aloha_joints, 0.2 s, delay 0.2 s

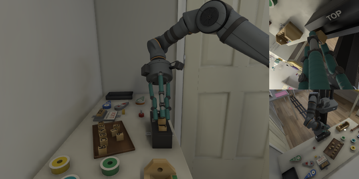R joints 55 -22 44 74 -9 112 -87, 494 -178 103, -12 63 -76, 15 -75 -64, 30. Torso joints 664. Base. Camera 459 311 320, 24 -94 -25, -97 -24 -4
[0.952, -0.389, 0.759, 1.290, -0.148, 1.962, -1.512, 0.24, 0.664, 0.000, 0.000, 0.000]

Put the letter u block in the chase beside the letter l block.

[0.951, -0.389, 0.771, 1.300, -0.135, 1.936, -1.509, 0.20, 0.664, 0.000, 0.000, 0.000]
